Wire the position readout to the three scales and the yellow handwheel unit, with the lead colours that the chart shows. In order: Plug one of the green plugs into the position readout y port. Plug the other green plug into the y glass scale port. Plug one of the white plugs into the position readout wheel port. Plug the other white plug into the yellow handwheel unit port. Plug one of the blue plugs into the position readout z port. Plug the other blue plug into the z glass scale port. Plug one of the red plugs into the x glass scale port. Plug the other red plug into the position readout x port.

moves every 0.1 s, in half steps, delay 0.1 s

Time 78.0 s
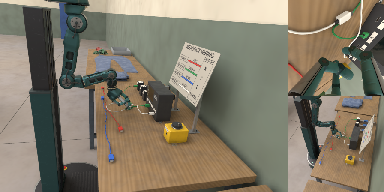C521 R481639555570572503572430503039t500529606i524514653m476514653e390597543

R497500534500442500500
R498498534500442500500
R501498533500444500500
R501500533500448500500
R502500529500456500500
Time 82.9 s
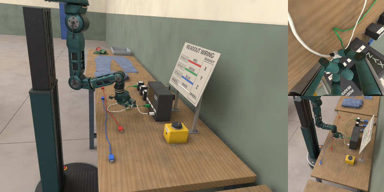C521 R492637550554572544556430545023t500529606i513508652m487508653e409598545

R551490389500522498500
R549490388501522496500
R549492388501522496500
R551492390500522498500
R553490389500522498500
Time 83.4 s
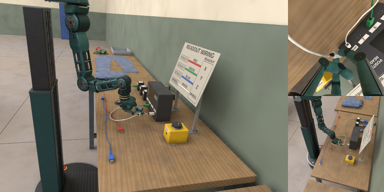C521 R505635520564569533562428532023t500529606i513508652m487508653e425596536

R551490390500522498500
R549490390500522498500
R547490398498522498500
R540492413498518498500
R532494431498514498500
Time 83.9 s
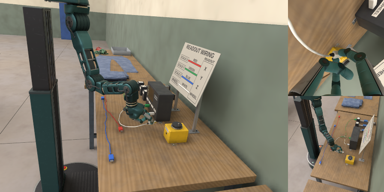C521 R519632491571568521565426519023t500529606i513508652m487508653e439589521

R523496452498510498500
R514496472500506500500
R505498489500504500500
hold
hold
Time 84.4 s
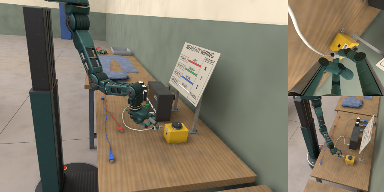C521 R523631482572567516565426515023t500529606i513508652m487508653e442586517

hold
R504510501499500504500
R510522502498500510500
R520536504497500516500
R525546506498500518500
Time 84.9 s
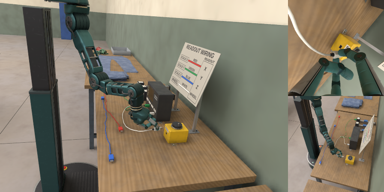C521 R524635482569570515569429516023t500529606i513508652m487508653e446583516

R527534506499500514500
R525514508
R514502503
R504500501
hold
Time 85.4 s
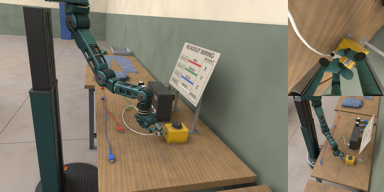C521 R530641483563576515574435516023t500529606i513508652m487508653e452579515

hold
R506500501
R512500503
R514500503
R512500503
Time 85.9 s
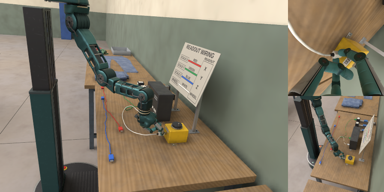C521 R531641483563576515574435516023t500529606i513508652m487508653e454578514

R514500503
R516500503
R514502503
hold
hold
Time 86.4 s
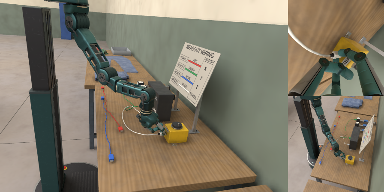C521 R533641484563576515574435516023t500529606i513507652m487508652e455576514

hold
R514502503
R518502504
R521502505
R525502508
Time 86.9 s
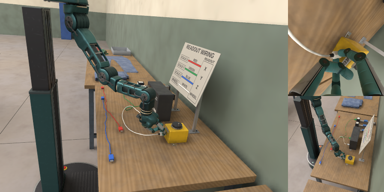C521 R533641484563576515574435516023t500529606i512507652m486508652e456576514

R527502508
R523502505
R523502505
hold
hold
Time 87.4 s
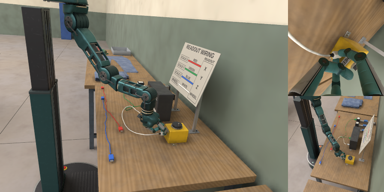C521 R534641484563576515575435516023t500529606i513507651m487507652e457574513

R516502503
R508502502
R502500500
R498500500
R498500500
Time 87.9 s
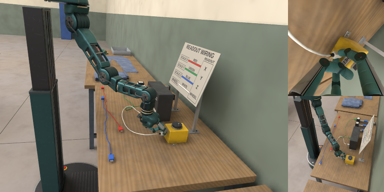C521 R534641484564576515574435516023t500529606i513508652m487508652e456576514

hold
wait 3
R498502500
hold
hold
hold
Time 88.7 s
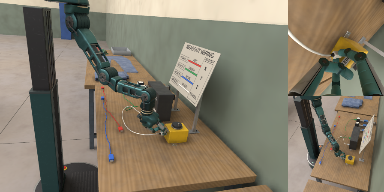C521 R534641484564576515574435516023t500529606i513508652m487508652e455576514

Ri497498497m502499497
Ri511506498m489506498
hold
Ri511506497m489506497
R500498500i507504501m493504501
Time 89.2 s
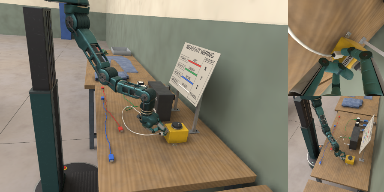C521 R533641484563576515574435516038t500529606i523513649m477513649e455576514

Ri502501503m498501503
Ri499499503m501499503
hold
hold
hold
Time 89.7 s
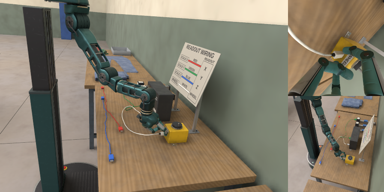C521 R533641484564576515574435516040t500529606i524514652m476514652e455576514

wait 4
R502498502
hold
R500500500
hold
R498498500
R496490499
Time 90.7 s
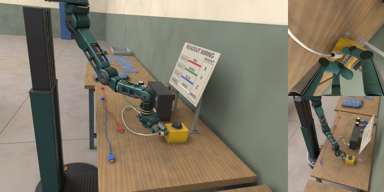C521 R534641484564576515574435516040t500529606i524514652m476514652e455576514

R488480497498502498500
R472468488499510496500
R454464477499522496500
R440478466500538498500
R430498458500550498500
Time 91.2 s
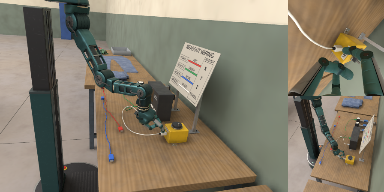C521 R526634480567574507574433508040t500529606i524514652m476514652e446583517

R426508453500556498500
R425510452500558498500
R425508451498558498500
R425508451498558500500
R427508451500558500500
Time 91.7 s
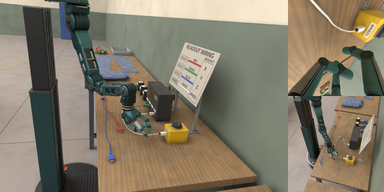C521 R506636467562573472567432471040t500529606i524514652m476514652e433591522

R427508451500560498500
R427508451498560498500
R425508451498558500500
R429508451498556500500
R431508452498556500500
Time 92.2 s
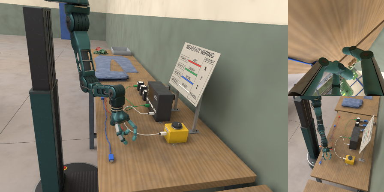C521 R485638453540572444542431441040t500529606i524514652m476514652e426593524

R440506458500550500500
R451504464500540500500
R466504476498526500500
R481502485498516502500
R491502496500508502500
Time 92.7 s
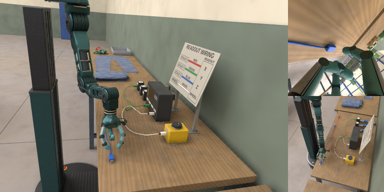C521 R472639444518572433518430431040t500529606i524514652m476514652e425593522

R498500500
hold
hold
R503510497504500499500
R503522495510500500500
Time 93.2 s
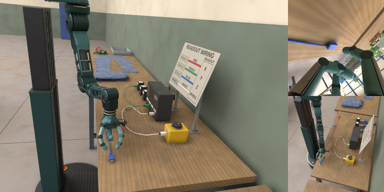C521 R471640443515572432516430430040t500529606i524514652m476514652e425593522

R504534493510498502500
R503538495508498502500
R502536498
R500526500
R500514500
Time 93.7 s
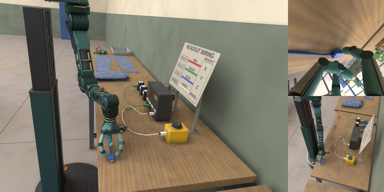C521 R472649442515576437517435426040t500529606i524514652m476514652e427591518

hold
hold
hold
Ri488493501m511494502
Ri485491497m516491497
Ri483490495m517490495
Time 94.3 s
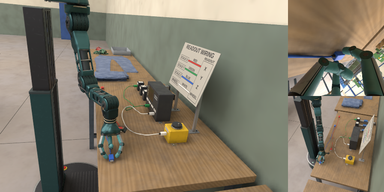C521 R472650442515576437517435426033t500529606i519511653m480511654e427591518

Ri481489491m520488490
Ri480488490m522487487
hold
hold
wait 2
R500492502
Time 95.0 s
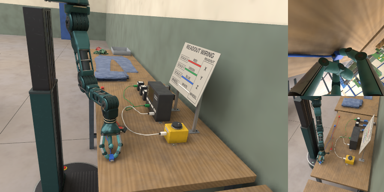C521 R472650442515576437517435426028t500529606i516509653m483510653e427591518

R500480502498500500500
R500466500496500499500
R500458500494500499500
R500462500494500499500
R500474500496500499500
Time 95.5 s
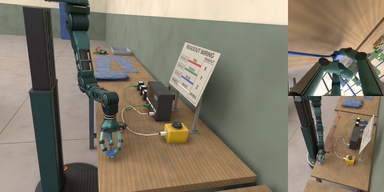C521 R472643442516575435517434427028t500529606i516509653m483510653e427592519

R500488500
R500496500
hold
hold
R502500509498496500500
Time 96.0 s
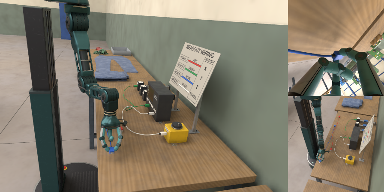C521 R472640442516574434517432428028t500529606i516509653m483510653e426592520

R507498524498492500500
R512496546498482500500
R520494568498472500500
R524494594498464500500
R529492609498456500500
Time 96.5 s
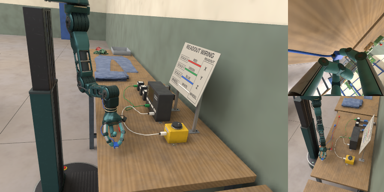C521 R476639456529572437530431434028t500529606i516509653m483510653e422596530

R531492618498452498500
R533492620498450498500
R534492622498450498500
R535492620498450498500
R535492618498452498500
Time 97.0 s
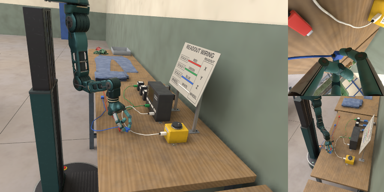C521 R486636489555570455554429455028t500529606i516509653m483510653e411598543

R535492620498450498500
R535492620498450498500
R535490620501450496500
R535490618501450496500
R535492618501450496500
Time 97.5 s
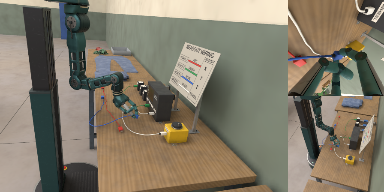C521 R496634522571568483567427484028t500529606i516509653m483510653e406598546

R536492617500450498500
R534492612500452498500
R532492597500460498500
R525494579502468498500
R517496553502478498500
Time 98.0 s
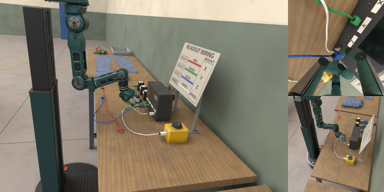C521 R505632550573567511566426511028t500529606i516509653m483510653e411598546

R510498531500486498500
R505498513500492498500
R501498504
R500500500
hold
hold
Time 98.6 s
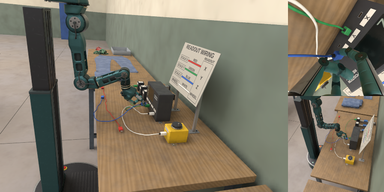C521 R506632555573566517565425515028t500529606i516509653m483510653e412598546

hold
R504510501499500506500
R512522503498500510500
R523540505497498516500
R531548507496498520500
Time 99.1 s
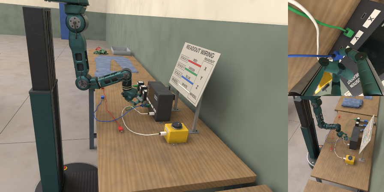C521 R508636555568571516569430516028t500529606i516509653m483510653e417598546

R531536507497498516500
R525516506498500508500
R514504503
hold
hold
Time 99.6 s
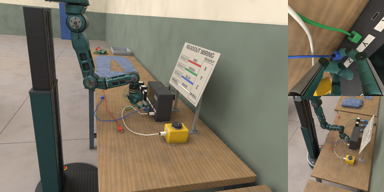C521 R513642556563577515574436518028t500529606i516509653m483510653e425597547

hold
R506500501
R512500503
R514500503
R512502503
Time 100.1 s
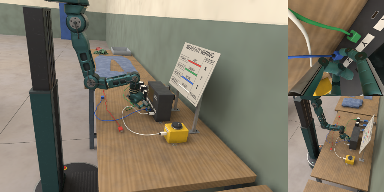C521 R515642556562577515575436518028t500529606i516509653m484510653e427596547

R514500503
R516500503
hold
hold
R512500503
hold
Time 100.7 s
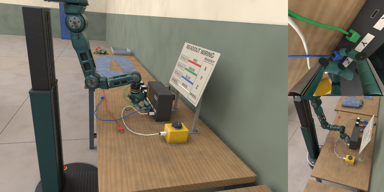C521 R516642557562577515575436518028t500529606i516509653m484509653e428596547

hold
R514502503
R518502504
R521500505
R523502505
R521504505
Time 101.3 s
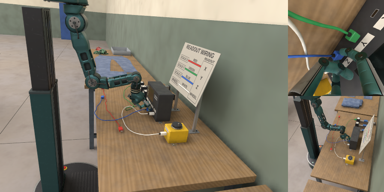C521 R517642557562577515575436518028t500529606i516509653m484509653e430595547

R521502505
hold
hold
hold
R514502503
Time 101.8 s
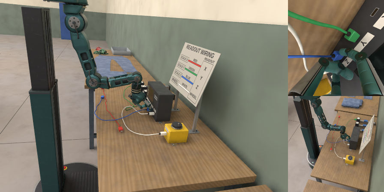C521 R517642557562577515575436518027t500529606i516509653m484509653e430595547

R508502502
R502500500
R496500499
R496500499
hold
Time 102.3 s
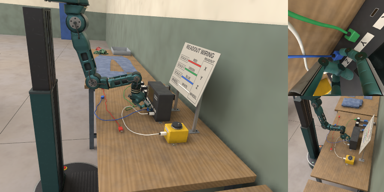C521 R517642557563576515574435518028t500529606i516509653m484509653e429596547

hold
hold
Ri499499498m502499497
Ri513508500m487508500
Ri512507498m488507498
R498500500i513508499m486508499
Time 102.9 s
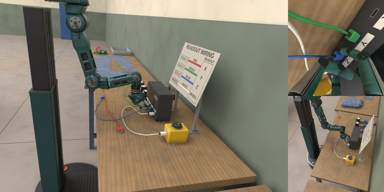C521 R517642557563577515574436518041t500529606i524514653m475514652e428596547

Ri502501500m498501500
Ri497498501m503498501
Rm506497501
Ri496498500
hold
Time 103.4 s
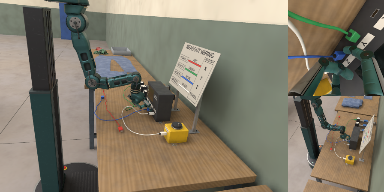C521 R516642557563576515574436518041t500529606i524514653m475514653e428596547

hold
R496490499
R488478499500498498500
R470468506501492496500
R449464517501482494500
R424478536501468496500
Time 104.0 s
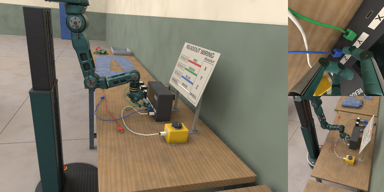C521 R512637558563575518572434520040t500529606i524514653m476514653e422597547

R406496555502458498500
R395506565502450498500
R393508566500448498500
R395508567500448498500
R397506567502446498500
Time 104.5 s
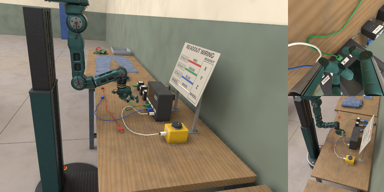C521 R489636572554574541559432544040t500529606i524514653m476514653e405598546

R395506567502446500500
R395506569502446500500
R397506569502448500500
R395506567502448500500
R395508565502450500500
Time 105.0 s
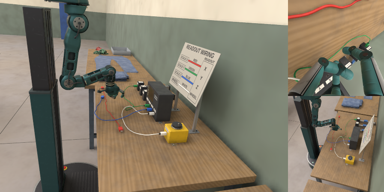C521 R457637593526573563528432568040t500529606i524514653m476514653e391596535

R401506560504452501500
R413504552504458501500
R429504544502466500500
R453504528502478500500
R471502518502486500500
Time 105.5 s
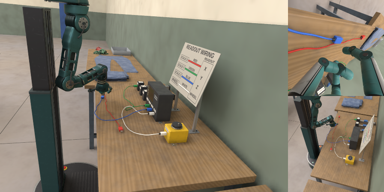C521 R433639607501572569501431572040t500529606i524514653m476514653e394595528

hold
hold
R500500500
hold
hold
R501508504496502501500
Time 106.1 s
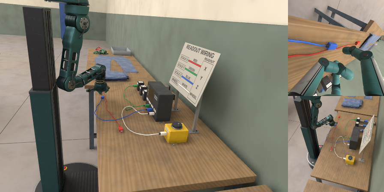C521 R431639609498572570498430571040t500529606i524514653m476514653e394595527

R500518508490502500500
R500532510490504500500
R498540510490504500500
R499536506
R500526502
